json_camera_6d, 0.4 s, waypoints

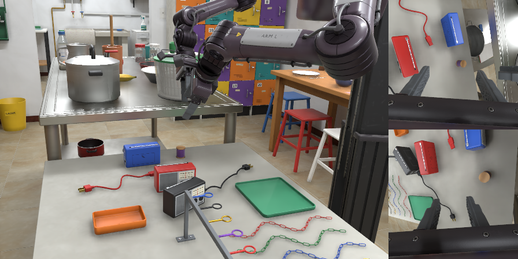R -27 -113 1227, 3 99 -16, -27 16 95, 44. L -20 -74 1053, -40 60 70, 3 -75 66, 80. Base. Camera 515, 3 -95 -32
{"right": {"position": [-0.027, -0.113, 1.227], "rotation": [-0.963, -0.017, -0.269, -0.268, 0.158, 0.950], "gripper": 0.044}, "left": {"position": [-0.020, -0.074, 1.053], "rotation": [-0.916, -0.284, -0.285, 0.028, -0.751, 0.660], "gripper": 0.080}, "base": [0.000, 0.000, 0.000]}

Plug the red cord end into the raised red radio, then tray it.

{"right": {"position": [-0.027, -0.113, 1.228], "rotation": [-0.963, -0.019, -0.269, -0.268, 0.162, 0.950], "gripper": 0.044}, "left": {"position": [-0.020, -0.075, 1.054], "rotation": [-0.915, -0.286, -0.284, 0.029, -0.749, 0.662], "gripper": 0.080}, "base": [0.023, 0.022, 0.117]}
